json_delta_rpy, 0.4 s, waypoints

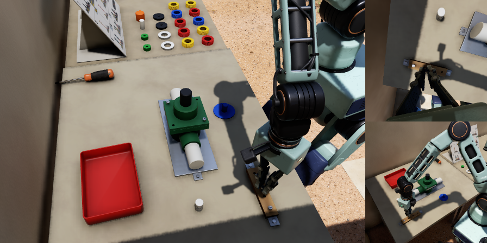R 383 237 63, 0 -1 -100, 31 -95 1, 9. Base. Camera 726 516 717, -27 -62 -74, -92 40 1

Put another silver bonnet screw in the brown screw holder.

{"arm": {"position": {"x": -4.5, "y": 8.9, "z": -8.9}, "rotation": {"roll": 0.3, "pitch": 0.4, "yaw": 0.0}, "grip": 0.00}}
